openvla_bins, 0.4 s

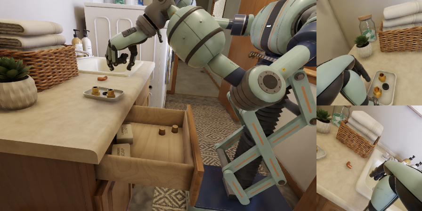R -46 -309 759, -6 90 42, -99 -10 6, 96, tips 15 -12 123, 21 106 124, 4 106 125, -13 107 122. L -123 -127 531, -21 71 67, 91 -11 40, 25, tips 15 -19 124, 15 -74 126, 6 -44 74, -10 -41 66. Camera 403, 7 -90 -42

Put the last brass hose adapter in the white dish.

128 128 128 128 128 128 255 128 128 128 128 128 128 128 128 128 128 128 128 181 105 117 128 128 128 65 128 128 128 128 128 128 128 128 128 128 128 128
